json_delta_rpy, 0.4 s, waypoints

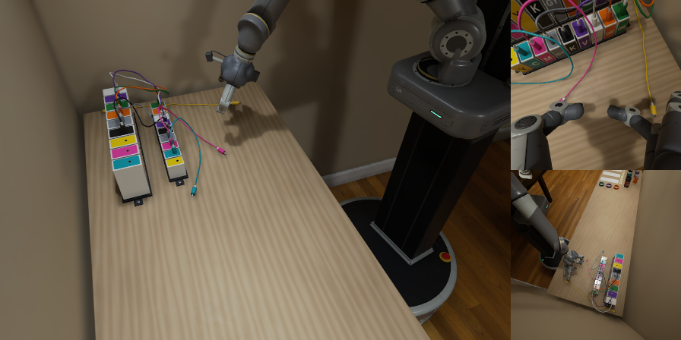R 516 -402 113, 34 -20 -92, -59 -81 -5, 36, tips 0 -31 158, 30 123 158, 0 29 160, -30 125 157. Base. Camera 929 532 813, -35 -62 -70, -87 50 0

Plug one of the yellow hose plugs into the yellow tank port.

{"arm": {"position": {"x": -78.4, "y": -97.2, "z": -39.1}, "rotation": {"roll": 12.6, "pitch": 20.5, "yaw": 11.3}, "thumb": {"thumb_x": 0.0, "thumb_y": -0.1, "thumb_z": 0.1}, "index": {"index_x": 0.0, "index_y": 1.7, "index_z": -1.6}, "middle": {"middle_x": 0.0, "middle_y": 0.6, "middle_z": 0.1}, "ring": {"ring_x": 0.0, "ring_y": -0.3, "ring_z": -0.1}}, "base": {"forward": 0.1, "left": 0.0, "turn_left": 0.0}}
